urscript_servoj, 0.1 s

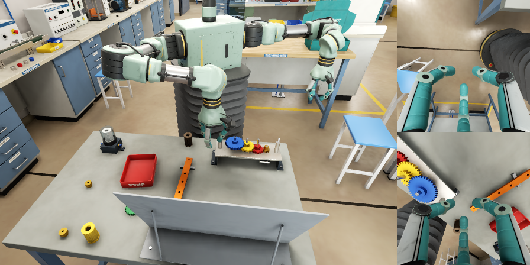R joints 105 39 -108 113 -110 93 -36, 452 -171 157, 0 0 -100, -17 -98 0, 39, tips 0 -27 146, 24 13 147, -23 13 147. L joints 93 79 -89 126 -125 113 -77, 354 390 164, 0 0 -100, 7 -100 0, 38, tips 0 27 147, 23 -14 147, -23 -13 147. Torso joints 357. Base. Camera 1039 -430 687, -75 27 -61, 36 93 -3
servoj([1.8284, 0.6759, -1.8779, 1.9762, -1.9232, 1.6213, -0.6261]) # right
rq_move(186) # right
set_thumb([0.000, -0.027, 0.146]) # right
set_index([0.024, 0.013, 0.147]) # right
set_middle([-0.023, 0.013, 0.147]) # right
servoj([1.6227, 1.3866, -1.5501, 2.1999, -2.1775, 1.9784, -1.3394]) # left
rq_move(187) # left
set_thumb([0.000, 0.027, 0.147]) # left
set_index([0.023, -0.014, 0.147]) # left
set_middle([-0.023, -0.013, 0.147]) # left
set_torso([0.357])
set_base([0.000, 0.000, 0.0000])

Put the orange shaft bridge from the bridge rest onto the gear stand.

servoj([1.8178, 0.8029, -1.9195, 1.9418, -1.9491, 1.6161, -0.6431]) # right
set_index([0.024, 0.014, 0.146]) # right
servoj([1.6225, 1.3872, -1.5505, 2.1993, -2.1779, 1.9785, -1.3402]) # left
set_index([0.023, -0.014, 0.146]) # left
set_middle([-0.024, -0.014, 0.147]) # left
set_base([0.000, 0.000, -0.0001])
